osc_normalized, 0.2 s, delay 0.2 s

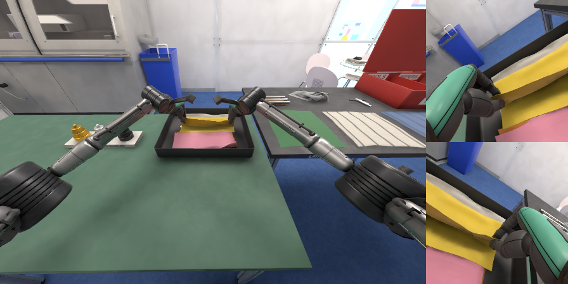R 739 -79 42, 20 13 -97, 98 0 20, 0, tips 15 42 124, 16 53 126, 6 45 63, -10 43 56, -22 42 51. L 740 130 48, 21 -14 -97, -98 0 -21, 0, tips 15 -39 125, 17 -52 126, 6 -45 63, -10 -43 56, -22 -42 51. Base. Head 0 28. Camera 190 0 396, 75 0 -66, 0 -100 0

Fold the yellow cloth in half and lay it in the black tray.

[-0.052, 0.000, 0.017, 0.000, 0.000, 0.000, 0.59, -0.001, -0.026, -0.002, 0.000, 0.024, -0.004, 0.000, 0.000, 0.000, 0.000, 0.000, 0.000, 0.000, -0.002, 0.008, -0.056, 0.005, 0.017, 0.000, 0.000, 0.000, 0.60, -0.002, 0.023, 0.000, -0.005, -0.025, -0.004, 0.000, -0.005, 0.007, 0.000, 0.000, 0.000, 0.000, 0.000, 0.000, 0.000, 0.000, 0.000, 0.000, 0.000]
